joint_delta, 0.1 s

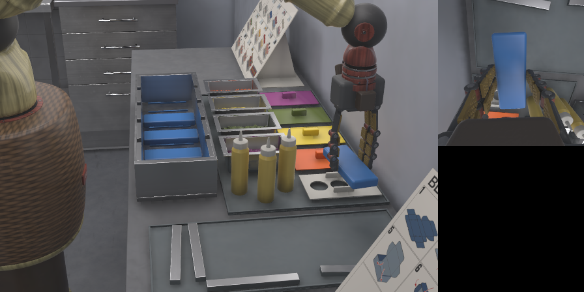R joints 16 48 15 56 0 59 65, 782 -215 170, 2 -1 -100, -99 -16 -2, 55. Torso joints 355. Base. Camera 424 -1225 749, 8 88 -47, 100 -8 1

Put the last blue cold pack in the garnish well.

R475424521570506492462494 B500500500
